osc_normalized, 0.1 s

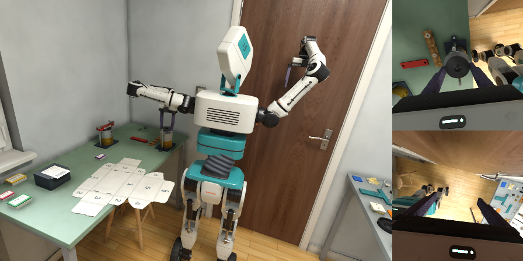R 330 -386 1357, 0 0 -100, 0 -100 0, 128. L 257 433 957, -9 0 -100, -10 -99 0, 76. Base. Camera -1157 -126 1566, 90 21 -38, 26 -96 9

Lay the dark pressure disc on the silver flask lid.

[0.000, 0.000, 0.000, 0.000, 0.000, 0.000, -1.00, 0.000, 0.000, -0.018, 0.000, 0.000, 0.000, -0.09, 0.000, 0.000, 0.000]
